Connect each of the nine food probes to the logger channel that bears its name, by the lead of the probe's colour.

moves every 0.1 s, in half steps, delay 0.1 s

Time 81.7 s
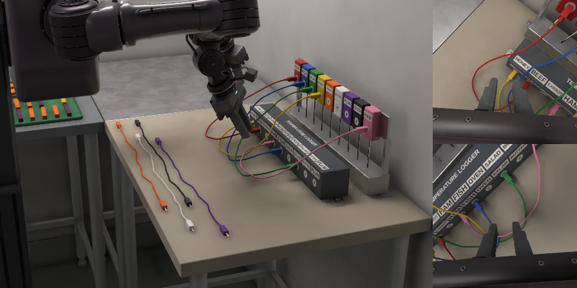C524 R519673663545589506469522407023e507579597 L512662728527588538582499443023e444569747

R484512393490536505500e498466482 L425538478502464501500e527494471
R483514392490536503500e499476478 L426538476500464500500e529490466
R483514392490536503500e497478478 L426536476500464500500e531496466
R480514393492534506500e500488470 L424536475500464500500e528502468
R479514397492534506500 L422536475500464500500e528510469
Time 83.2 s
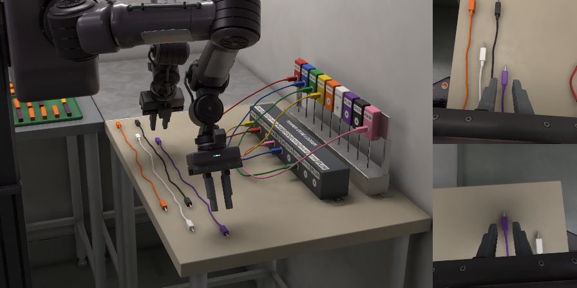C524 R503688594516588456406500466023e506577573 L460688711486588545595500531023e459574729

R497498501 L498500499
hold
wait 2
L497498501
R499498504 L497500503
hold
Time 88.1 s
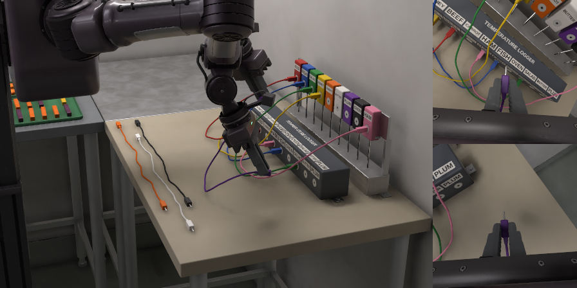C524 R527675616546588492483500401011e502571562 L530653676544588515573475436011e459553715

R525498536500468500500e495524477 L587496465494534492500
R525500536500466500500e495514483 L588508473495534490500
R525502536500466500500 L585516481495534490500
R520504533500466500500 L574522490494534492500
R515502529502468501500 L556524498494530492500e517556506
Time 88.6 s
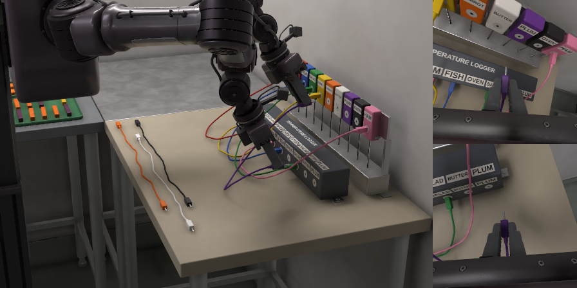C524 R536676626546588508518500402011e501575557 L557654666553584493543466417011e463560711

R509500518500478500500 L535522504496522492500e512548508
R504498512501488498500 L516514508498512495500
L502506505
hold
hold
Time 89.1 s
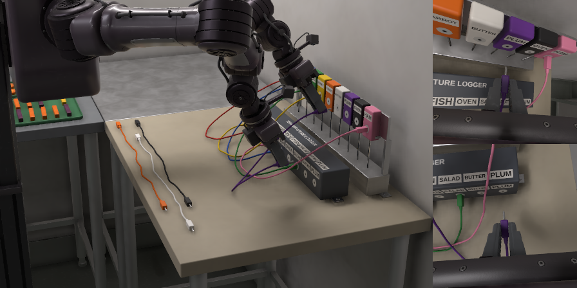C524 R538676630545588515532500405011e501576555 L564658667555582483529462412011e466568712

hold
R505510504 L502504501
R512524508e510524514 L508508501
R520538509e510536514 L514510503
R524548510e512538521 L518510504e512532483
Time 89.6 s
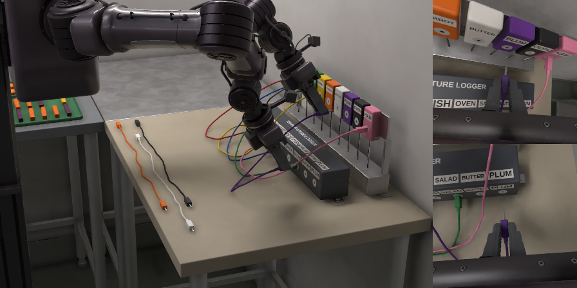C524 R540680631545588515532500405011e501578556 L566659667555582484530462412011e466569711

R524550510 L518510502e510534484
R522542510 L518506504e510534484
R520530509 L513502507
R518518508 L509500505
R514506507500500500500 L505500504
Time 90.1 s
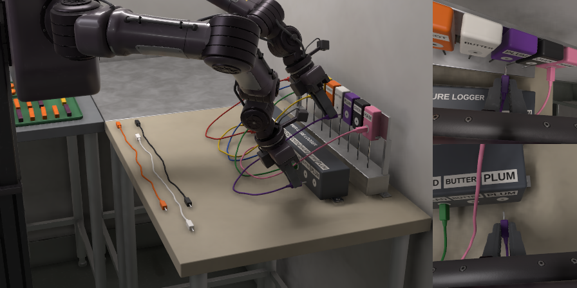C524 R548692633545588515532500405011e504585562 L572662667555582484530462412011e468576708

R509500503 L503500503
R509498505 L505498504
R511498506 L509496505
R513498507 L511498506e505528485
R515498505 L513498507
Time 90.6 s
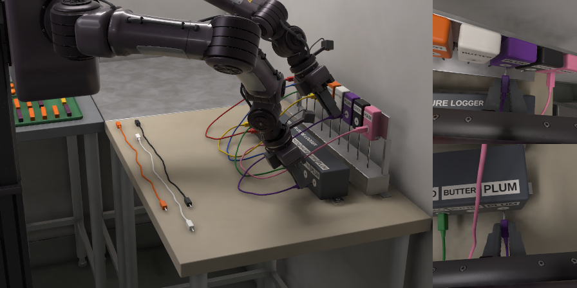C524 R551693635544588515532500405011e505586564 L575662668555582484530462412011e469578706

R520498509 L518498510
R526496511 L526498511
R536496513 L537498515
R547496517 L547498518
R545498516 L545498518
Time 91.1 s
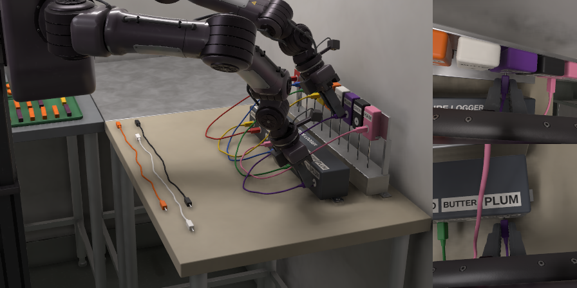C524 R555692636543589514532500405011e505587568 L577662669552583482530463412011e470584699

R532498511 L532500511
R513498505 L511502506
R494498500 L494500500
R492498499 L494498500
R497498501 L497498501
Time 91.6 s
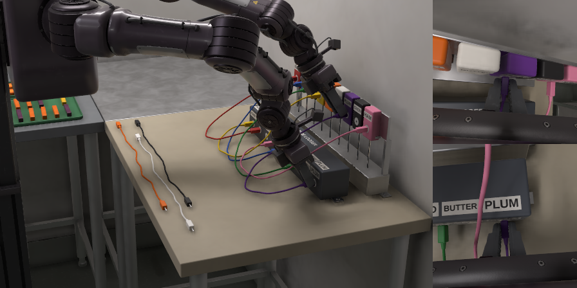C524 R556693636544589515532500405011e506587567 L578662670554582483529462412011e470583701

hold
hold
L496498501500500500500 B500500500
hold
hold
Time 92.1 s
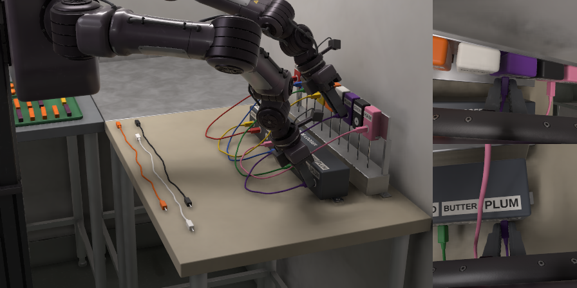C524 R556693636544589515532500405011e506587567 L578662670554582483530463412011e470583702

hold
R499498502501500498512 L496498501500500500512
hold
hold
hold
hold
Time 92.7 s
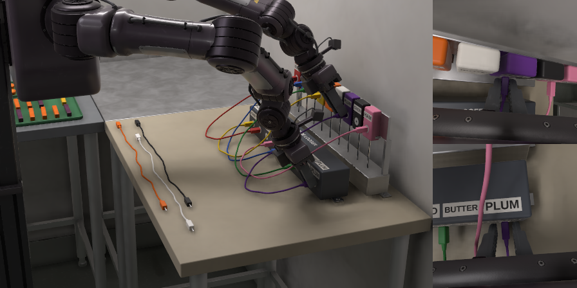C524 R556692636544588515532500405023e506587567 L578662670554583483530463412011e470582702

hold
hold
R496492501 L492488506501500498500
R492484499 L485474512
R488468498500502500500 L467456520500496500500
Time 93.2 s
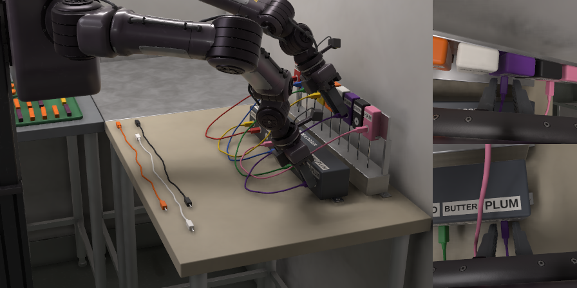C524 R556692636544588515532500405023e506587566 L578661670555582484529463412023e470581703

R484454497500506500500 L444444527500492500500
R482448498501516498500 L424452537501486503500
R477448500498524499500 L409474542502478507500
R473450503498528499500 L406498550504472508500
R473452505500530500500 L408514557504470508500e473482546
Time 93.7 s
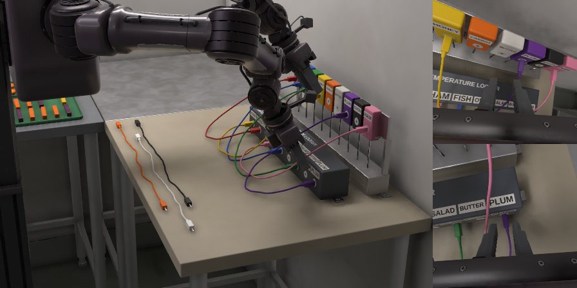C524 R551679635546588509519500402023e505582564 L560650679554584492542465416023e463568721

R465462503500532500500 L409524559503468510500
R453474501499532502500 L411526560503468510500
R445486500499530502500e508494539 L411528562504470508500
R441496498498530499500e507488547 L411528562504470508500
R442502497498532499500e507488553 L411530562503470510500
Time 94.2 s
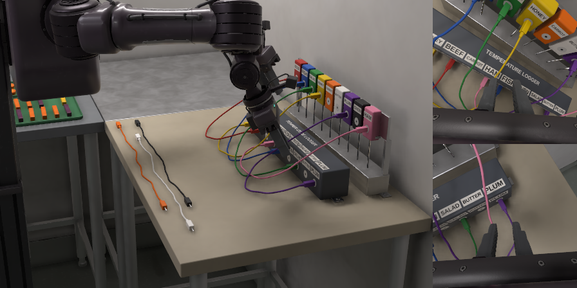C524 R539672636546589495490500401023e506579571 L536657695548587510567471431023e454565735

R443506495500532500500e505488553 L412530563505470510500
R443508493500530500500e502486554 L413530561506470508500
R444510491500530500500e500484555 L414530559504470508500
R444512491500532500500e499488552 L414530559504470508500
R441514492500532500500e497496558 L411530560504468508500
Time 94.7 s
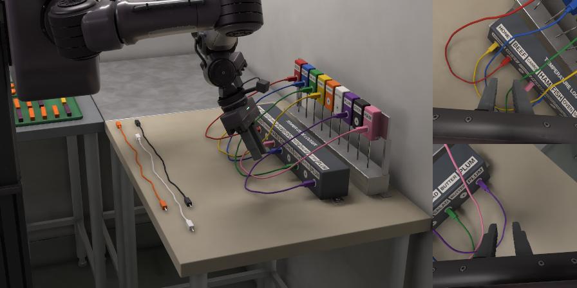C524 R524674634543588482461500408023e507575585 L512665713536590525586479453023e446567744

R443514493500532500500e495496557 L410530557504470508500
R444514491500530500500e493494550 L411530556506470508500
R442514490500530500500e492496548 L411530554506470508500
R443516488500532500500e489496549 L410530551503470510500
R445516489500532500500e489496545 L408528550503470510500
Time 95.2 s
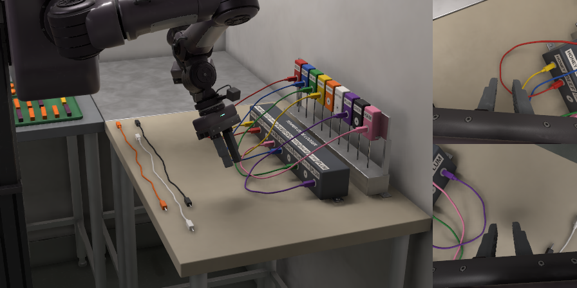C524 R508679632536588470436500423023e506573599 L488674729520591537597487479023e438570752

R445516489500530500500e491502539 L407528548504470508500e469514521
R443516488500530500500e489502537 L406528544504470508500e472512520
R443518488499530502500e491502533 L403528540506470508500
R445518487499530502500e489504532 L403528536506470508500
R448518486502532501500e488502530 L405526530504470508500
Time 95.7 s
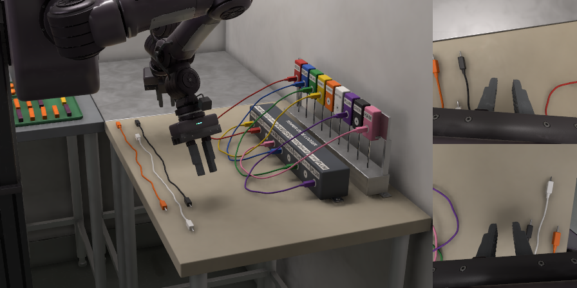C524 R493684630526588460416500445023e503573611 L462682742502590543600494508023e428574758

R453516488502530501500e490498524 L416522523504470508500
R462514489500528500500e491498520 L431516514504470508500
R474510491500524500500e493496514 L451510506504478506500
R485506495500516500500e494496511 L468506501503486503500
R493502495e499496504 L484502498501492503500
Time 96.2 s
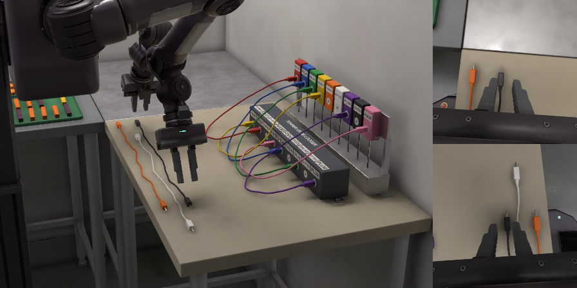C524 R483688627515588455405500468023e500572617 L443688747486588544595499532023e422578761

hold
hold
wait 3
L499498496
R498500495
hold
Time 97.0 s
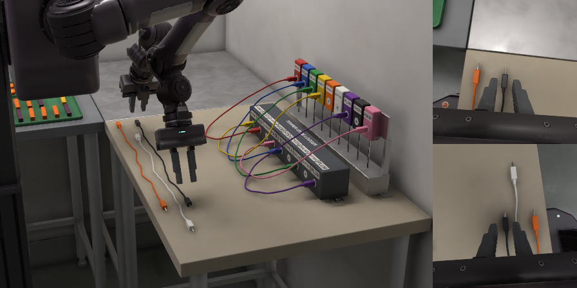C524 R482688627514588455405500470023e500572618 L442688747484588544594500534023e423579761

hold
hold
R500508494 L497506501
R501518490 L496518505500502500500
R501530490502498501500 L495530507
R501536490 L498536506500502500500
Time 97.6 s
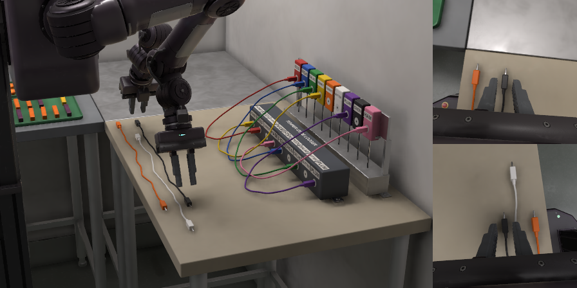C524 R482690626514588455405500470023e500574617 L442690747484588544594500533023e423580761

R500534494500498500500 L499534502
R499528496 L498526499501502498500e502522501
R499520497 L498516499e495520502
R499512497 L499510497e494516504
Le497510501
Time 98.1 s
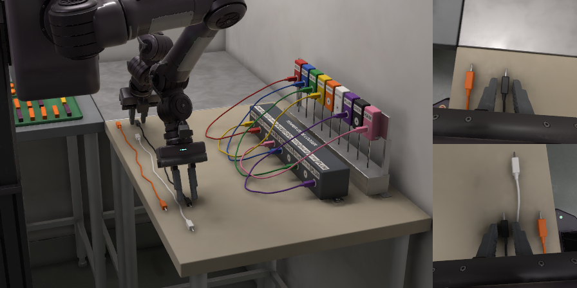C524 R483699625515588455405500468023e500580619 L441698749485588545595500532023e423585761

hold
hold
R499502497500498500477 L499498497500500500477
hold
hold
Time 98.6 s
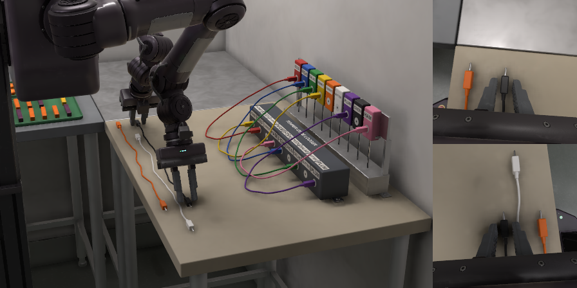C524 R483699625515588455405499468023e500580619 L442699748485588544595500532023e423587762

hold
R501500498503500499500
hold
hold
hold
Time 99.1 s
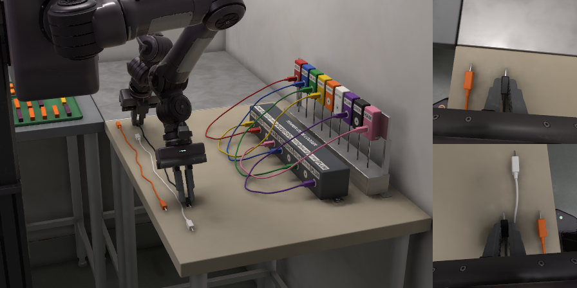C524 R483699625515588455405499468011e500580619 L441699749485588544595500532011e423587762

R503490499 L502484494
R506474500501498498500 L509470486500502500500
R520452505500490500500e498456493 L524458468500512500500
R533438509500480500500e494438492 L539452448500522500500
R547434512500470500500e491434488 L551454433500530500500e572472464
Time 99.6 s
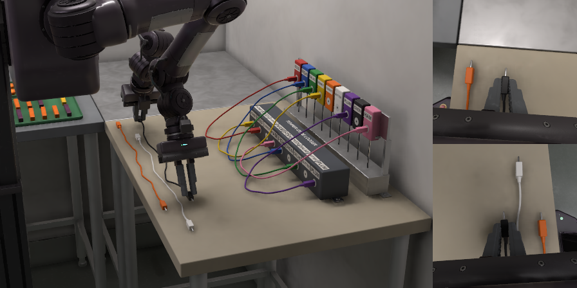C524 R484695625516588456406500466011e500575618 L443695747486588544595500530011e424584761

R556434515500464500500e491436484 L557462427502536501500e594454444
R562438517500464500500e490438481 L562468424502536501500e591454434
R564442518500462500500 L561472424500536500500e577458432
R565444521500462500500 L561474424498538499500e566462428
R565444521500464500500 L561476424500538500500e557460427
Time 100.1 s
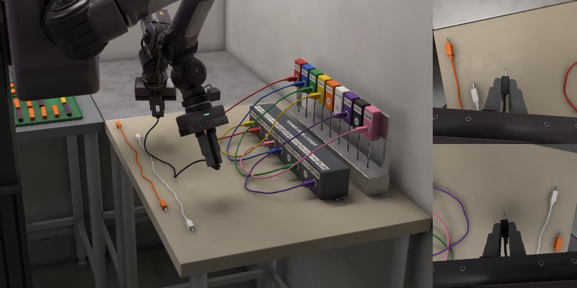C524 R501676630530588464423500436011e497557613 L460684726502588547600500496011e446574746

R567446521501464498500 L561478422500536500500e550464424
R569448522501462498500e497470459 L564480421500536500500e540476434
R571452521500462500500e506484451 L566482421498538499500e530486445
R573456521500462500500e512494447 L566484426498538499500
R572458525500462500500e520512441 L568484428501536498500
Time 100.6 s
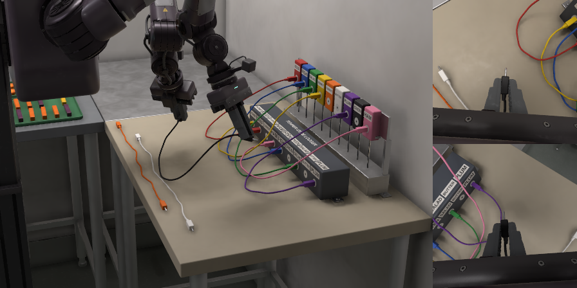C524 R520662637541588476450500413011e495547602 L478678705518588543592500461011e459566726

R574462526500462500500e520520441 L570486427501536498500
R576470525501462498500e521530446 L571490430500538500500
R578474525501462498500e522538450 L573492432498538499500
R580486526500464500500e522542461 L576494433498538499500e510514478
R580496526500464500500e517540474 L577496436498538499500
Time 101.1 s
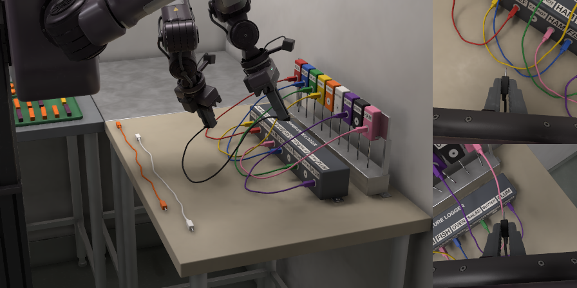C524 R542652644546588492484500401011e501552587 L498675685532588534572500431011e464564714

R579506528501462498500e517542483 L579500443501536498500
R575514528501460498500e516544491 L579500445501536498500
R562520524500462500500 L570502452498538499500
R547520523500466500500e509534499 L557504463498536499500
R529516519501474498500e509534499 L538502477499524497500
